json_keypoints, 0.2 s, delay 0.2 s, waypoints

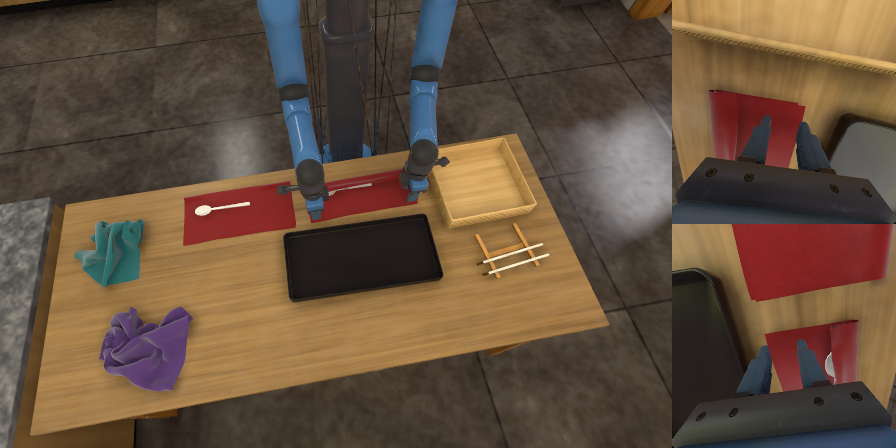R 433 -212 40, -4 0 -100, -100 0 4, 37. L 428 102 40, -5 0 -100, 100 0 -5, 37. Base. Camera 1021 -232 1121, -44 6 -90, 18 98 -2
{"right": {"points": [437.9, -211.8, 160.2, 461.2, -211.7, 39.1, 404.4, -211.5, 41.5]}, "left": {"points": [433.7, 102.4, 159.8, 456.2, 102.3, 38.5, 399.3, 102.5, 41.4]}, "base": [0.0, 0.0, 0.000]}

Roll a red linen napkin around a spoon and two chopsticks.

{"right": {"points": [445.0, -211.7, 159.6, 468.3, -211.6, 38.5, 411.5, -211.4, 40.9]}, "left": {"points": [441.2, 101.4, 159.4, 464.0, 101.4, 38.2, 407.1, 101.5, 40.8]}, "base": [-0.2, -0.2, 0.000]}
